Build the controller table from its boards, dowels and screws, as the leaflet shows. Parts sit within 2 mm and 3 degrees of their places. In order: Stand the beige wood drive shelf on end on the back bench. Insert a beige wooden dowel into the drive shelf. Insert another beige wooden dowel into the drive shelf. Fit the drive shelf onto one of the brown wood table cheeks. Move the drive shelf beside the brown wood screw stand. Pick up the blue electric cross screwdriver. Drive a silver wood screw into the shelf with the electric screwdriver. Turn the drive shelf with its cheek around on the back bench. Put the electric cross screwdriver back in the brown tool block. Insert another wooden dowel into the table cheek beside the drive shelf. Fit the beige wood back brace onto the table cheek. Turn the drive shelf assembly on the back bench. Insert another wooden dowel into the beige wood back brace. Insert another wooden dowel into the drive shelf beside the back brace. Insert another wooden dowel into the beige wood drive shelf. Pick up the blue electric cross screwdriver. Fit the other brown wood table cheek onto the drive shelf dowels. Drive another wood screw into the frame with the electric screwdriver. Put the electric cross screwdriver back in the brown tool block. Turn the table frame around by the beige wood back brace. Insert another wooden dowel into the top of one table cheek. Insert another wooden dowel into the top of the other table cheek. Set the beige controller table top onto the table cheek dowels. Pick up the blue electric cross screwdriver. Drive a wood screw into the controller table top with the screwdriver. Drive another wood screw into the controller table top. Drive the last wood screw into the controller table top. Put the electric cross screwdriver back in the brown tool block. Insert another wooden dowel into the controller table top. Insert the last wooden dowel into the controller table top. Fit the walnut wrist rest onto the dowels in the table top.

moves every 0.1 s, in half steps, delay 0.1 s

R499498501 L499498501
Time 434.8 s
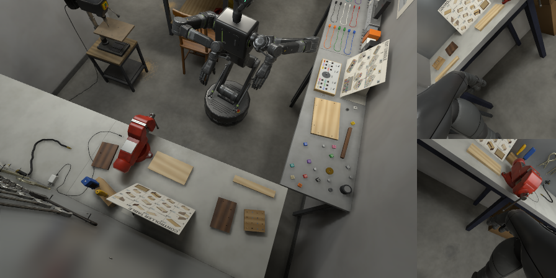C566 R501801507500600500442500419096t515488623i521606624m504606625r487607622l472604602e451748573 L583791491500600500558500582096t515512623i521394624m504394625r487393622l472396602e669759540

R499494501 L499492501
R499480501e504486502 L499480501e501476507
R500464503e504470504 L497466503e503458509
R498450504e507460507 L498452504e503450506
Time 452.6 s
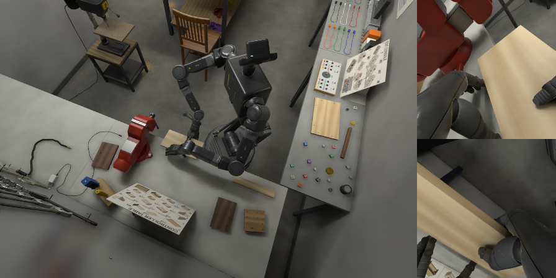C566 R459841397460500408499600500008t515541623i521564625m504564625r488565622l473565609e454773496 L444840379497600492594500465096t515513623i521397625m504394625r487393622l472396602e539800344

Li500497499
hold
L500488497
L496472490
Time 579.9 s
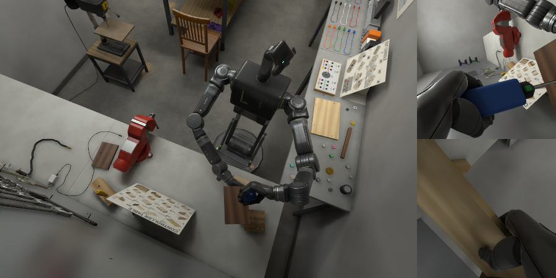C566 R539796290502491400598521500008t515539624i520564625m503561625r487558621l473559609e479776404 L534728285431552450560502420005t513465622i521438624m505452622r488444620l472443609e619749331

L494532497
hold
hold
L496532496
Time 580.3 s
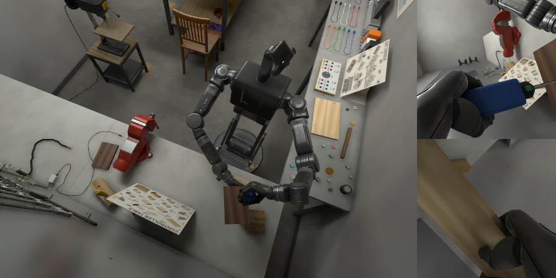C566 R539796290502491400598521500008t515539624i520564625m503561625r487558621l473559609e479776404 L534729285431552450560502420005t513465622i521438624m505453622r488444620l472443609e619750331

hold
hold
hold
L494530497
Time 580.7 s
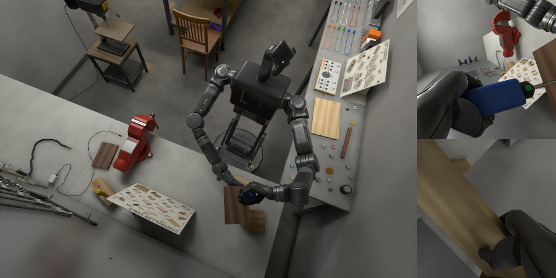C566 R539796290502491400598521500008t515539624i520564625m503561625r487558621l473559609e479776404 L534729285431552450560502420005t513465622i521437624m505453622r488444620l472443609e619750331

hold
L496530498
L496530498
L496530498
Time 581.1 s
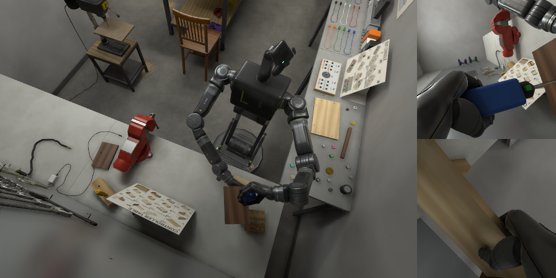C566 R539796290502491400598521500008t515539624i520564625m503561625r487558621l473559609e479776404 L534729285431552449560502420005t513465622i521438624m505453622r488444620l472443609e619750331

hold
hold
L494530497
hold
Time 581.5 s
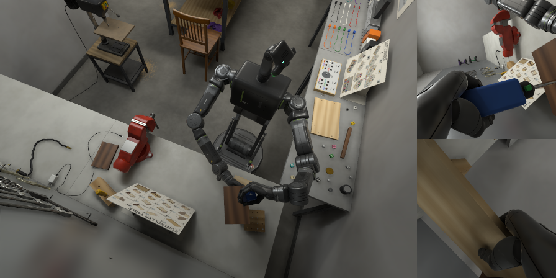C566 R539796290502491400598521500008t515539624i520564625m503561625r487558621l473559609e479776404 L534730285431552449560502420005t513465622i521438624m505453622r488444620l472443609e620750331

hold
L496530498
hold
hold
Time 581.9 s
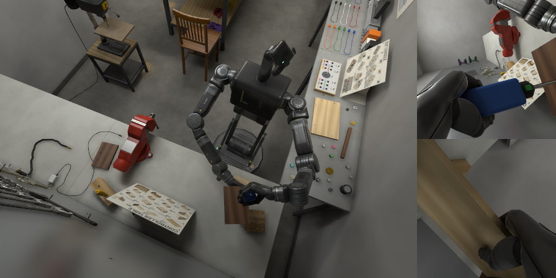C566 R539796290502491400598521500008t515539624i520564625m503561625r487558621l473559609e479776404 L534730285431552449560502420005t513465622i521437624m505453622r488444620l472443609e620751331

hold
L496530498
hold
hold
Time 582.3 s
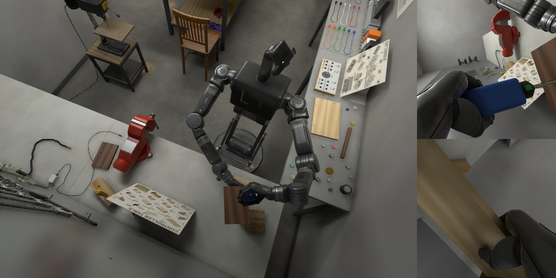C566 R539796290502491400598521500008t515539624i520564625m503561625r487558621l473559609e479776404 L534730285431552449560502420005t513465622i521437624m505453622r488444620l472443609e620751331

hold
L494530500
hold
L496530498
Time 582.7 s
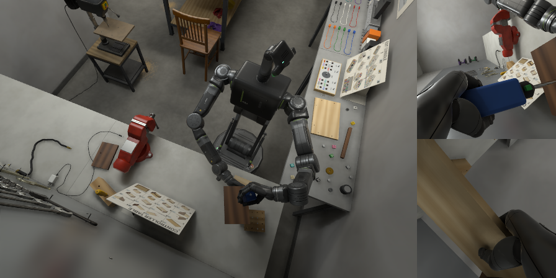C566 R539796290502491400598521500008t515539624i520564625m503561625r487558621l473559609e479776404 L534730285431552449560502420005t513465622i521438624m505453622r488444620l472443609e620751331

hold
hold
L496530498
hold
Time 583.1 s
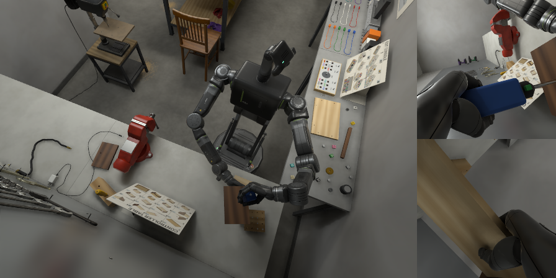C566 R539796290502491400598521500008t515539624i520564625m503561625r487558621l473559609e479776405 L534731285431552449561502420005t513465622i521437624m505453622r488444620l472443609e620751331

L496530498
hold
hold
L496532498
hold
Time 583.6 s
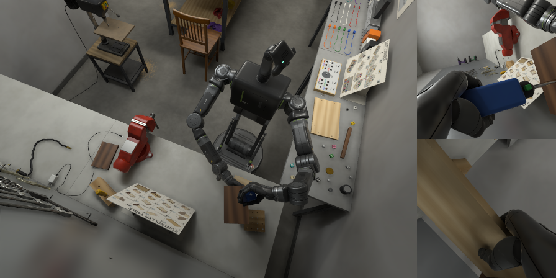C566 R539796290501491400598521499008t514539624i520564625m503561625r487558621l473559609e479776405 L534731285432552449561502421005t513465622i521437624m505453622r488444620l472443609e620751331

hold
hold
L494534497
Rm502487493r501493497l500501500
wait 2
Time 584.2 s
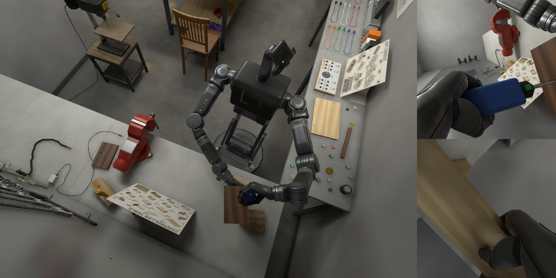C566 R539796290501491400598521499008t515539624i520564625m503561625r487558621l473559609e479776405 L535731285432552448561502421005t513465622i521437624m505453622r488444620l472443609e620752331

L493536498
hold
Rm501486493l500499500
L494536497
L494538497
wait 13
L494520497e500502500
L494500497
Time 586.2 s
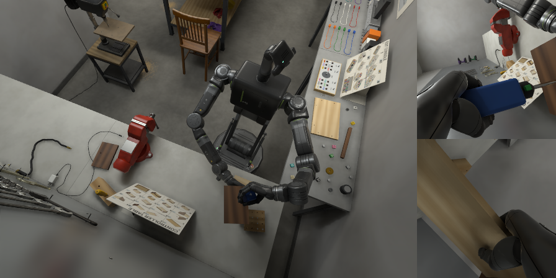C566 R539796290501491400598521499008t515539624i520564625m504561625r487558621l473559609e479776405 L535731285432552448561502421005t513465622i521438624m505453622r488444620l472443609e620752331

L497474497
L506454503500504500500t506466483i499517494
L538458508500500503500
L571488508501496501500
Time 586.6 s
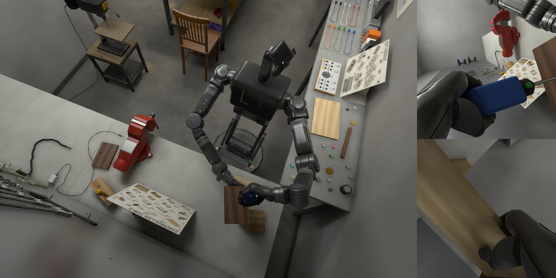C566 R539796290501491400598521499008t514539624i520564625m504561625r487558621l473559609e479776405 L534727283432553450560502420005t516465622i521437624m505453622r488445620l472443609e618747331

L593524500
L599546497501498499500t503467483m500504497
L595558498501498499500e586544518
L589558498503498500500
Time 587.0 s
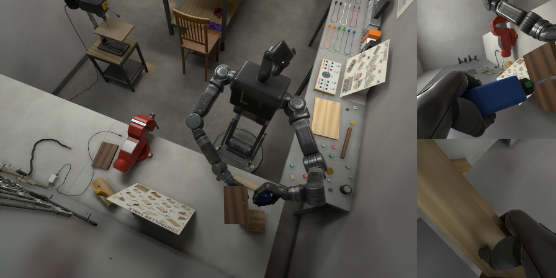C566 R539796290502491400598521499008t514539624i520564625m504561625r487558621l473559609e479776405 L552730283433553448562502422004t516465622i521438623m505453622r488445620l472443609e632753332

L585558499503498500500t502467483m500503499
L579554499
L564542500501498499500
L544526500
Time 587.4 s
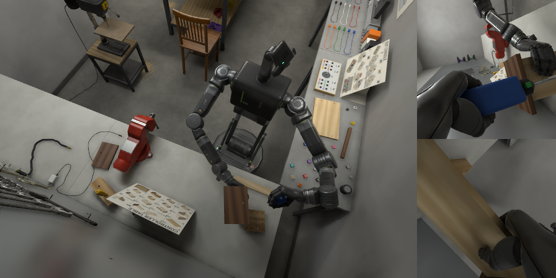C566 R539796290501491400598521499008t515539624i520564625m504561625r487558621l473559609e479776405 L570743283433553448563504423004t515465622i521438623m505453621r488445620l472443609e648761338

L521512502
hold
hold
Lt501467483m499503499
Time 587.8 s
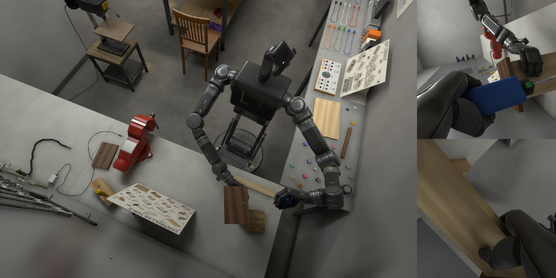C566 R539796290501491400598521499008t515539624i520564625m504561625r487558621l473559609e479776405 L576747282433553448564504423004t515465622i521438623m505453621r488445620l472443609e653763340

hold
hold
R501484504
R503464506500500503500
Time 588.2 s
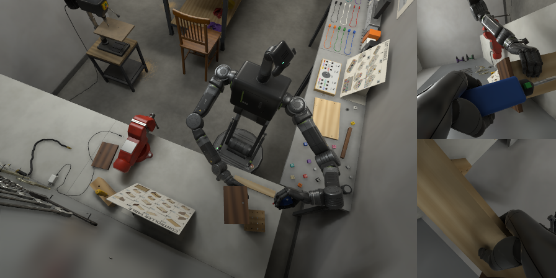C566 R539796290501491400598521499008t515539624i520564625m504561625r487558621l473559609e479776405 L576747282434554448564504423004t514465622i520438623m504453622r488445620l472443609e653763340

R501450504493500513500
R500448506488500525500
R498462507486500532500
R497470506485500536500
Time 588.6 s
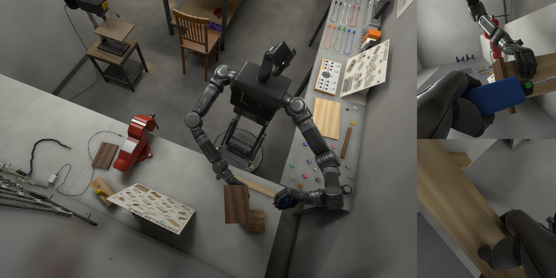C566 R539789290502488401595530498008t516539624i520564625m504561624r487557620l473559609e477772405 L576747282434554448564504423004t514465622i520438623m504453622r488445620l472443609e653763340

R494480506486500538500
R494480506485500536500
R491484505485500536500 Lt501467484
R491486508486500538500
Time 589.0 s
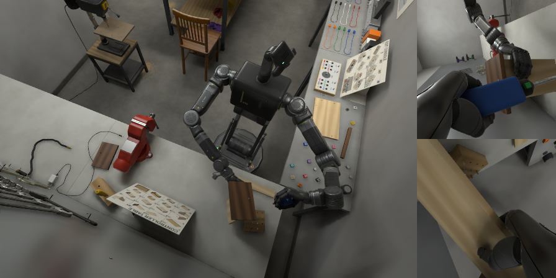C566 R538785290507478403584553494008t516539624i520564625m504561624r487557620l473559609e475767405 L576747282434554448564504423004t514465622i520438623m504453622r488445620l472443609e653763340

R488486508486500538500
R488488508485500536500
R486492508485500536500
R484492509485498539500
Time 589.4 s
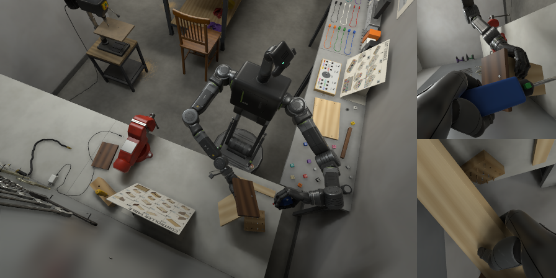C566 R537783291514471405567573488008t516540624i520565625m504561624r487557620l473559609e473763405 L576747282434554448564504423004t514465622i520438623m504453622r488445620l472443609e653763340

R484494509486498538500e494488503
R484496509486500538500e494494506
R484498509485500536500e496490501
R483496511485498536500e493490504
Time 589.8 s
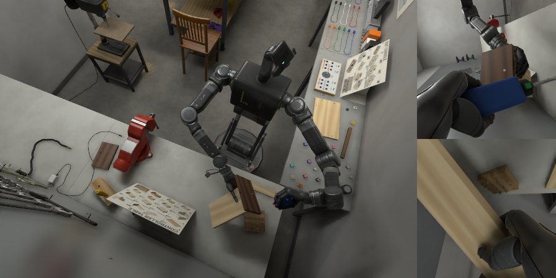C566 R534782293523467409545587480008t516540624i520565625m504561624r487557620l473559609e471761406 L576747282434554448564504423004t513465622i520438623m504453622r488445620l472443609e653763340

R481500509485498536500e494490503
R481500509485498536500e496490501
R480502511483498538500
R480502511485500536500
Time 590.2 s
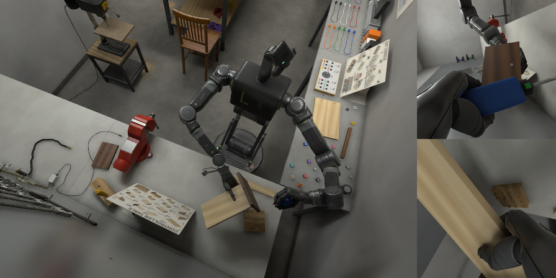C566 R531783294534464413521593470008t516540624i520565625m504561624r487557620l473559609e469759407 L576747282434554448564504423004t513465622i520438623m504453622r488445620l472443609e653763340

R480504511485500536500 Lt500467484
R480504511485498536500
R477506511485498536500
R477506511483498538500
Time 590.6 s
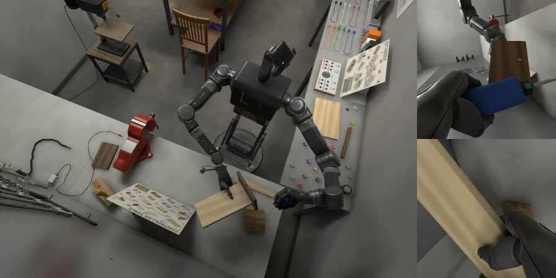C566 R527785296545466417496592460008t516540624i520565625m504561624r487557620l473559609e467759409 L576747282434554448564504423004t513465622i520438623m504453622r488445620l472443609e653763340

R477508511483498538500
R480508511485498536500t498537478l500501500
R479510509485498536500
R479510509484498535500
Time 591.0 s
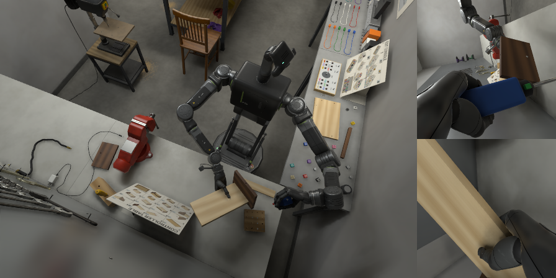C566 R523787298555470422473582449008t515540624i520565625m504561624r487557620l473559609e465760411 L576747282434554448564504423004t513465622i520438623m504453622r488445620l472443609e653763340

R477512511484500535500
R480512511484500535500
R480512511483498538500r502492497l500499500
R479514509483498538500
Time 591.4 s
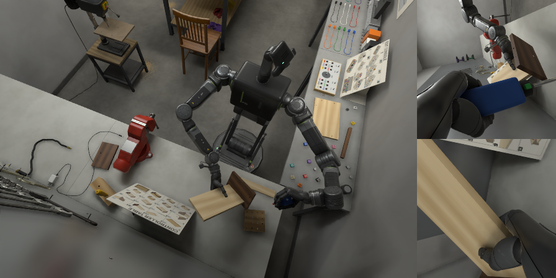C566 R519791299563476426454566440008t514540623i520564625m504562625r487559621l473560609e464763413 L576747282434554448564504423004t513465622i520438623m504453622r488445620l472443609e653763340

R481514509484498535500
R481516509484498535500
R481516509484498535500
R481516509484498535500
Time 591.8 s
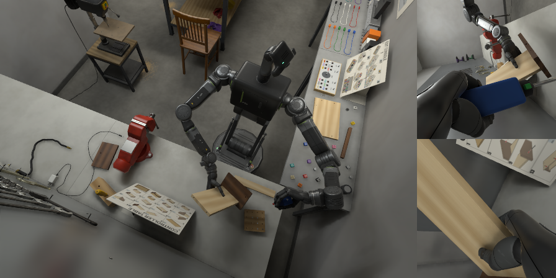C566 R515796301569486429441544433008t514539624i520564625m504562625r488559621l473559609e463766415 L576747282434554448564504423004t513465622i520438623m504453622r488445620l472443609e653763340

R484520509484498535500
R484522507482500536500
R487522507482500533500t501538478i500477491m500487494r501492497l500501500
R488522508482498533500
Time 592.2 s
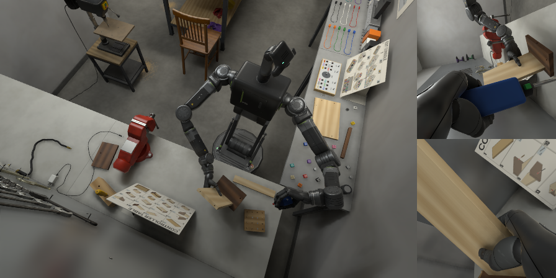C566 R511801302573496431433518428008t514539624i520563625m504561624r488559621l473559609e463771417 L576747282434554448564504423004t513465622i520438623m504453622r488445620l472443609e653763340

R490526510482498536500
R491526508482498536500i499480492m502488495r501492496l500499500
R493522507485500528500t503539477
R494518506488500522500
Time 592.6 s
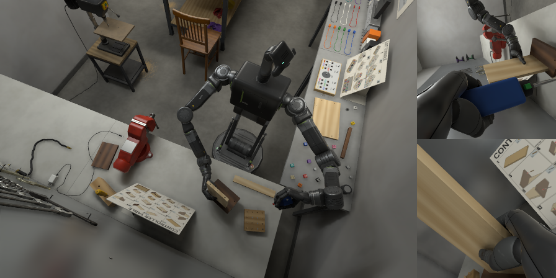C566 R509808303573507432433491426009t513538624i521562625m503561624r488560621l473560609e464775417 L576747282434554448564504423004t513465622i520438623m504453622r488445620l472443609e653763340

R498508504493500513500
Rt504540477m501487494r500493497
hold
hold
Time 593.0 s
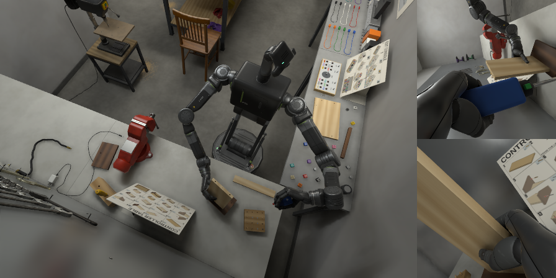C566 R509811303572511432434480427009t513538624i521562625m503561625r488560620l473560609e465777417 L576747282434554448564504423004t513465622i520438623m504453622r488445620l472443609e653763340

R497504503507496493500
R494510503512494486500
R493512501513494485500
R496512501510494488500
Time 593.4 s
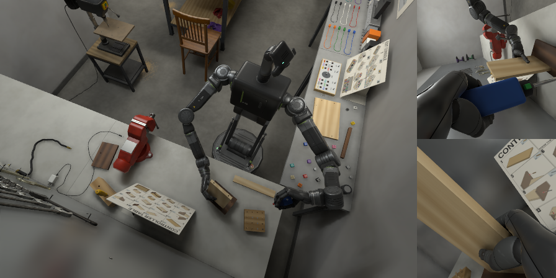C566 R508812303574510434435486425009t513538624i521562625m503562625r487560620l473560609e465777417 L576747282434554448564504423004t513465622i520438623m504453622r488445620l472443609e653763340

R499506501507496493500t506540477l499500500
hold
hold
R498494504
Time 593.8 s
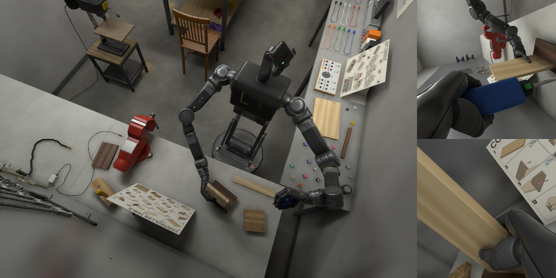C566 R508815302577510437437494423009t513538624i521562625m503562625r487560620l472560609e466777416 L576747282434554448564504423004t513465622i520438623m504453622r488445620l472443609e653763340

hold
R498500504
R500510503499500499500
R501518504
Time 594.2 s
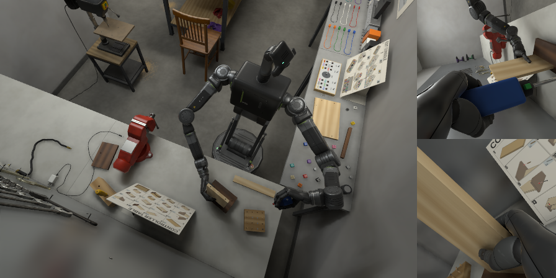C566 R508815303577510437437494423009t513538624i521562625m503562625r487560620l472560609e466777416 L576747282434554448564504423004t513465622i520438623m504453622r488445620l472443609e653763340

R501516504
R500512503
R498508504
R498506504t507540477l501499500
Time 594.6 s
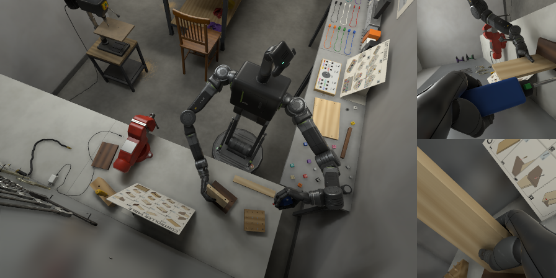C566 R508819302577509437437494423009t513538624i521562625m503562625r487560620l472560609e468779416 L576747282434554448564504423004t513465622i520438623m504453622r488445620l472443609e653763340

hold
hold
L498496504
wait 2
R498498504
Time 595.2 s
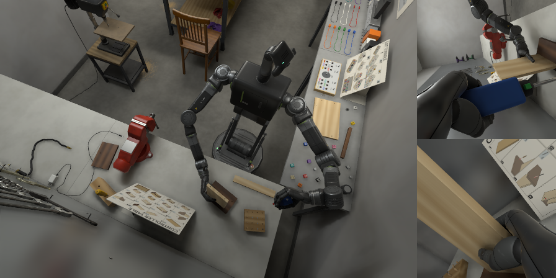C566 R508820303577509437437493423009t514538624i521562625m504562625r487560620l473560609e468780415 L576747282434554448564504423004t513465622i520438623m504453622r488445620l472443609e653763340

R498496504500500500500t505532484i499485494m500491496r501495498
Rt501511496i500495499m500497499r500498499
Rt500499500i500501500m500501500r500501500l500501500
Rt500499500i500501500r500501500l500502500
Rt500499500i500502500m500502500r500502500l500503500
Rt500499500i500502500m500502500r500502500l500503500
Rt500494500i500506500m500506500r500506500l500507500 Lt500467484m501504498
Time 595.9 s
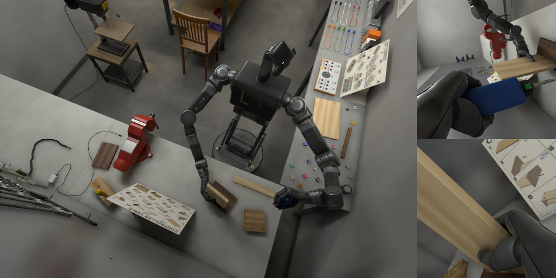C566 R508820303577509437437493423014t514535624i521565625m503564625r487563620l473562609e468780415 L576747282434554448564504423004t513465622i520438623m504453622r488445620l472443609e653763340

Rt501485500i500511500m500511500r500512501l500510500
Rt501483500i500514500m501513500r500513501l500512500
Rt501488500i500509500m501508500l500510500 Li500516495m500503500r500503499
Ri500502500m501502500r500503500
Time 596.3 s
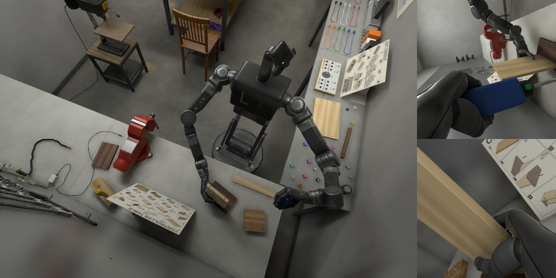C566 R508820303577509437437493423042t515520625i521578625m504576625r487575621l473575610e468780416 L576747282434554448564504423004t512465622i520438623m505453621r488444620l472443609e653763340

Ri500498500m500499500
R498496504i500497500 Lm500505497
R487496515
R472494526
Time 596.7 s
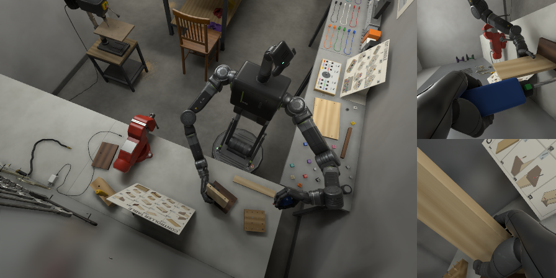C566 R508820303577509437437493423045t515517624i521577625m504576625r487577621l473578610e468780416 L576747282434554448564504423005t512465622i520438623m504452622r487445620l472443609e653763340

R455492540
R442490549
R438490554
R442490552
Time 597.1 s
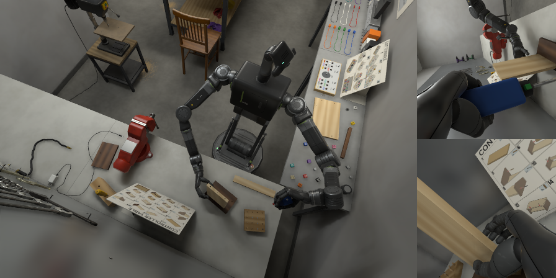C566 R498819311577509436437493423044t515517624i521576625m504576625r487577621l473578610e461777422 L576747282434554448564504423004t512465622i520438623m504453622r487445620l472443609e653763340

R455492543
R468494530e483482519
R483496517
hold
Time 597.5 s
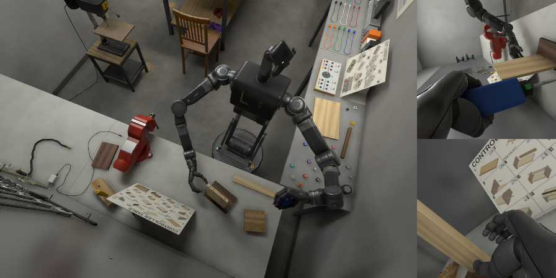C566 R489817318577509436437493423044t515517624i521576625m504576625r487577621l473578610e455774429 L576747282434554448564504423004t512465622i520438623m504453622r487445620l472443609e653763340

hold
hold
hold
R497488517503498506500 L484492501501492499500
R494476531505494514500 L465488495500482497500
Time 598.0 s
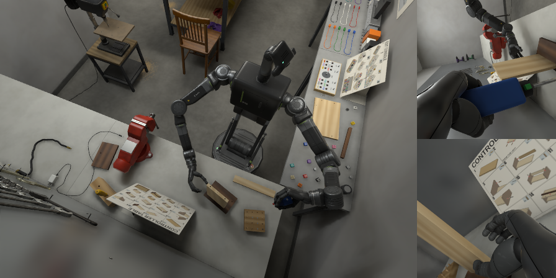C566 R489818318577509437437493423044t515517624i521576625m504576625r487577621l473578610e455773430 L576747282434554448564504423004t512465622i520438623m504453622r487445620l472443609e653763340

R487464548508492523500 L442484491499472499500
R487458559509490530500 L431480488499466499500
R486452566509490533500 L425478488500462497500
R487450568512488533500 L425478488499462499500
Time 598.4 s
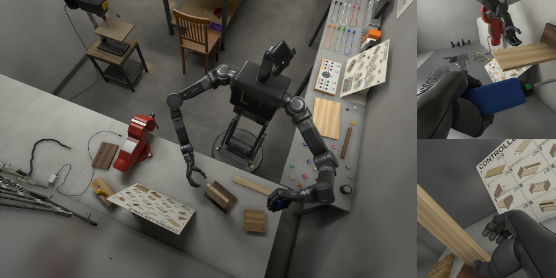C566 R487812327577524441442488419044t515517624i521576625m504576625r487577621l473578610e448764438 L566745279445555437577503436004t512465622i520438623m504453622r487445620l472443609e649762338

R488450569512488533500 L427478487497460500500m501505498r500502499
R490450568512488536500 L430480487499460499500
R490452568512488536500e487436562 L431478491499462499500e463486491
R491452566513486534500e491432558 L434478491497462500500e444478484
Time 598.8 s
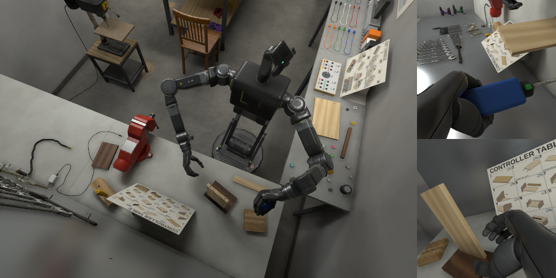C566 R483803341573547450452482414044t515517624i521576625m504576625r487577621l473578610e442752453 L552742275465555424591502459004t512465622i520438623m505453622r487445620l472443609e640759335

R494452564512486533500e499422548 L439480491497462500500e437476486
R494456561510488531500 L445482494500462500500
R494462552509490527500 L455484496500468500500
R497470541509492521500e519412512 L466486496497474500500
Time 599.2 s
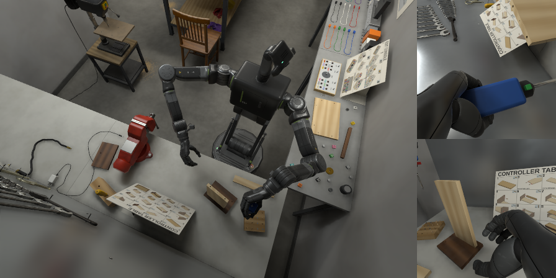C566 R481795354563567460465479409044t515517624i521576625m504576625r487577621l473578610e441736464 L540739272487555417599501485004t512465622i520438623m505453622r487445620l472443609e628754332

R499476531508494517500 L472488496497478500500
R499486520504498510500 L476490498500480500500
R500492508 L486492502500488500500
hold
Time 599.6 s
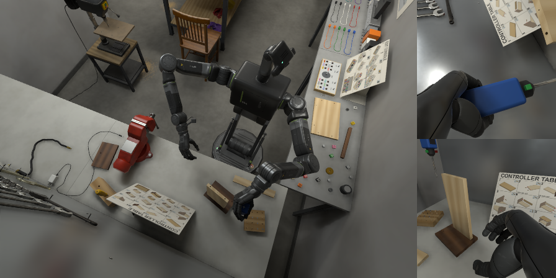C566 R479790361556576466470480407044t515517624i521576625m504576625r487577621l473578610e444724468 L533737271501554416600501502004t512465622i520438623m505453622r487445620l472443609e618751331

hold
L504496502m500504498r501501500
hold
hold
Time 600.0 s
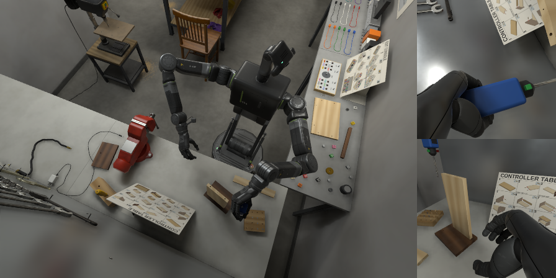C566 R479790361556576466470480407044t515517624i521576625m504576625r487577621l473578610e444723468 L532737271503553415600501504004t512465622i520438623m505452622r487444620l472443609e617751331

hold
R503498500 L504496502
hold
L504496502501500501500
hold
